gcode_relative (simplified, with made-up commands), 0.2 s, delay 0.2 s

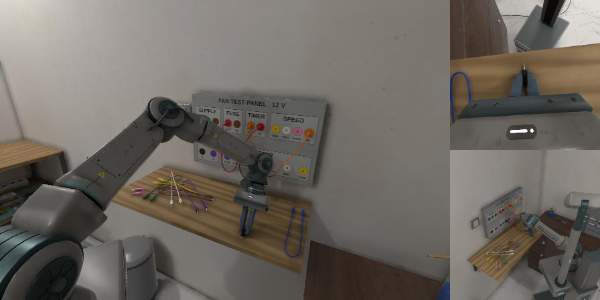R 526 152 15, -41 -30 -86, -60 80 0, 10. Base. Camera 212 -313 487, 42 84 -34, 90 -44 2

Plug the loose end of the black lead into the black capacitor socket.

G91 G1 X-22.4 Y-17.2 Z15.5 A0.7 B0.0 C0.7 S0.0
